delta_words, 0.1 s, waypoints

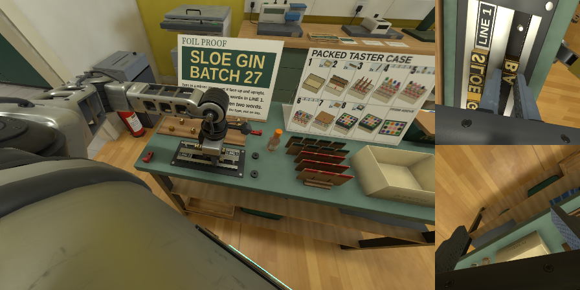R 418 196 -43, 0 100 0, -85 0 52, 110. L -6 410 269, 1 100 0, -19 0 -98, 18. Base. Head 31 52. Camera 452, 0 79 62, 100 0 0

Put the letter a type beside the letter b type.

R left 1 away 1 L right 1 down 3 ccw 1 close 3 B500500500 E496499
